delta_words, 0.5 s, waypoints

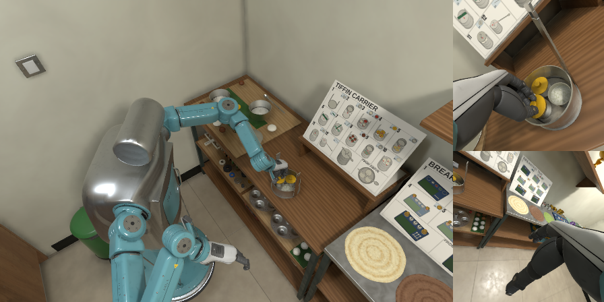R -78 895 324, 0 100 0, 100 0 -5, 96, tips 15 -12 123, 21 106 124, 4 106 125. L 151 1139 807, 0 100 1, -78 0 -62, 8, tips 15 -35 124, 24 -58 125, 7 -57 125. Base. Camera 1947, -6 75 65, 100 9 0

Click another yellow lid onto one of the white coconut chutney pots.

R right 0t500500500i500500500 L down 11 tipaway 0 close 8t500494498i499503499m499504499 B500500500
